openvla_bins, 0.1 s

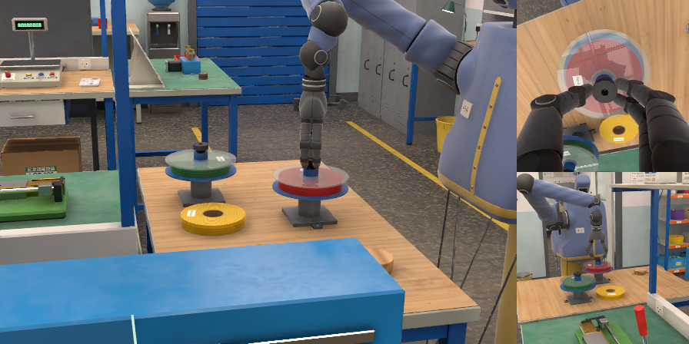R 138 -39 1830, -1 96 30, -12 29 -95, 34, tips 0 -28 176, 15 29 178, -15 29 178. Camera 676, 1 -95 -30

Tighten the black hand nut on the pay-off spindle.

128 128 128 128 164 138 32 128 128 128 128 128 128 128 128 128
